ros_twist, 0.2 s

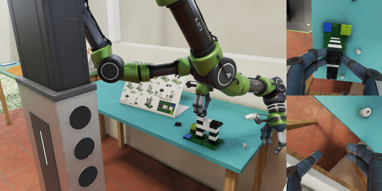R 539 -428 53, 0 0 -100, 70 72 0, 50, tips 0 -34 145, 12 33 146, -12 33 147. L 477 -143 144, -3 -2 -100, 100 4 -3, 25, tips 0 20 144, 12 -22 146, -12 -22 146. Base. Camera -386 -611 581, 67 65 -35, 69 -72 -2

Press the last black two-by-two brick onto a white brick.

right_twist: {linear: {x: 0.001, y: 0.066, z: 0.016}, angular: {x: 0.01, y: 0.00, z: 0.04}}
right_gripper: {position: 0.050}
right_thumb: {thumb_x: 0.000, thumb_y: 0.000, thumb_z: 0.000}
right_index: {index_x: 0.000, index_y: 0.000, index_z: 0.000}
right_middle: {middle_x: 0.000, middle_y: 0.000, middle_z: 0.000}
left_twist: {linear: {x: 0.001, y: -0.003, z: 0.009}, angular: {x: 0.00, y: 0.00, z: 0.00}}
left_gripper: {position: 0.012}
left_thumb: {thumb_x: 0.000, thumb_y: 0.142, thumb_z: 0.073}
left_index: {index_x: 0.000, index_y: -0.121, index_z: 0.051}
left_middle: {middle_x: 0.000, middle_y: -0.121, middle_z: 0.051}
cmd_vel: {linear: {x: 0.000, y: 0.000}, angular: {z: 0.00}}
